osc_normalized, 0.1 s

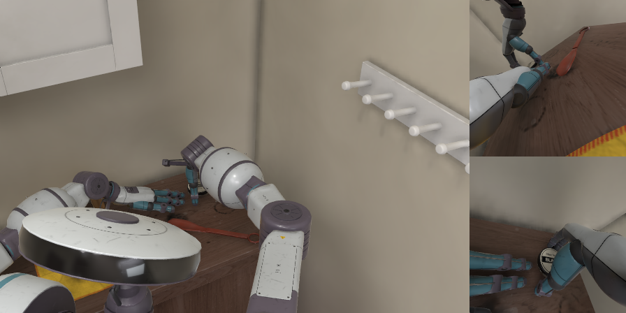R 966 187 860, 0 1 -100, 97 26 0, 101, tips 21 -2 154, 30 119 155, 6 119 154. L 827 299 806, 14 -15 -98, -70 69 -20, 34, tips 73 -128 92, 37 -175 123, 6 -190 126. Camera -356 -306 1992, 79 22 -58, 27 -96 1

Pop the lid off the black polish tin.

[0.000, 0.000, 0.000, 0.000, 0.000, 0.000, -0.64, -0.001, 0.014, 0.000, 0.000, -0.019, 0.000, 0.000, -0.018, -0.001, 0.000, 0.000, 0.000, 0.000, 0.000, 0.000, 0.41, 0.000, 0.000, 0.000, 0.000, 0.000, 0.000, 0.000, 0.000, 0.000]
